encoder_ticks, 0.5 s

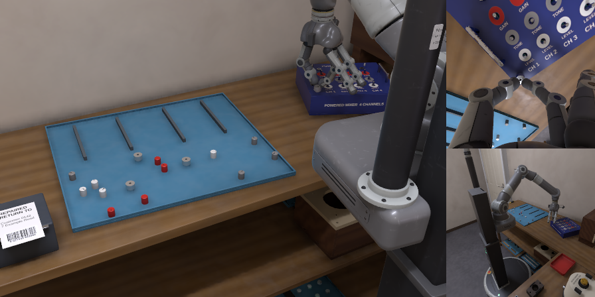R joints -23 49 -46 98 23 62 91, 615 -103 909, -4 -3 -100, -82 -56 5, 2, tips 0 -14 174, 30 118 163, 0 12 177, -30 118 162. Torso joints 786. Base. Camera -567 599 1549, 79 -28 -55, -33 -94 0
1783,2609,1529,3158,2310,2754,3079,2,0,-14,174,30,118,163,0,12,177,-30,118,162,786,0,0,2048

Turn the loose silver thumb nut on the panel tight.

1905,2518,1721,3190,2163,2629,2485,8,0,-17,176,30,125,157,0,14,178,-30,125,157,787,0,0,2048
